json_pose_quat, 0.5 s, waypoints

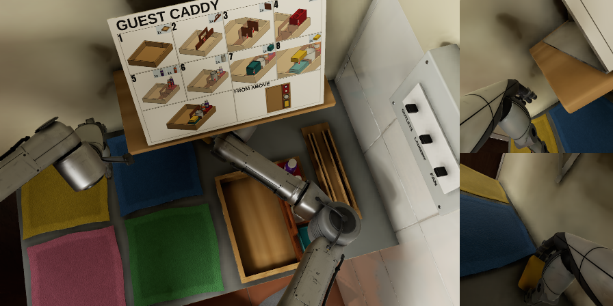R 733 -317 889, 5 3 -100, 83 55 6, 66, tips 12 9 134, 25 91 136, 6 91 135, -12 90 132. L 673 -54 1100, 0 0 -100, -100 0 0, 104, tips 9 10 133, 25 -112 135, 6 -113 135, -11 -113 131. Base. Camera 239 -222 2083, 32 -12 -94, -32 -95 1
{"right": {"position": [0.733, -0.317, 0.889], "rotation": [0.017, 0.475, 0.879, 0.026], "gripper": 0.066, "thumb": [0.012, 0.009, 0.134], "index": [0.025, 0.091, 0.136], "middle": [0.006, 0.091, 0.135], "ring": [-0.012, 0.090, 0.132]}, "left": {"position": [0.673, -0.054, 1.100], "rotation": [0.000, 0.707, -0.707, -0.001], "gripper": 0.104, "thumb": [0.009, 0.010, 0.133], "index": [0.025, -0.112, 0.135], "middle": [0.006, -0.113, 0.135], "ring": [-0.011, -0.113, 0.131]}, "base": [0.000, 0.000, 0.000]}

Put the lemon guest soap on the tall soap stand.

{"right": {"position": [0.591, -0.278, 0.980], "rotation": [0.034, 0.543, 0.837, 0.056], "gripper": 0.051, "thumb": [0.012, 0.021, 0.133], "index": [0.024, 0.084, 0.135], "middle": [0.006, 0.088, 0.135], "ring": [-0.011, 0.088, 0.132]}}
